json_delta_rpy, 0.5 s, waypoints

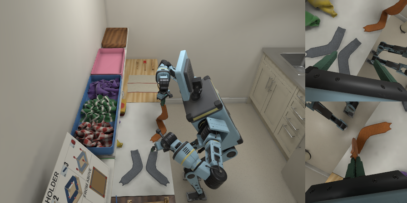R 349 -157 210, -1 1 -100, 66 75 0, 4. L 401 290 211, 17 -47 -86, -94 -35 1, 110. Base. Camera 518 1239 1348, -5 -78 -62, -100 5 2

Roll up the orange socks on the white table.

{"right": {"position": {"x": 14.9, "y": 33.8, "z": -27.9}, "rotation": {"roll": -1.2, "pitch": 1.4, "yaw": 0.5}, "grip": 0.00}, "left": {"position": {"x": 0.1, "y": -0.1, "z": -0.3}}, "base": {"forward": -0.1, "left": 0.1, "turn_left": 0.0}}
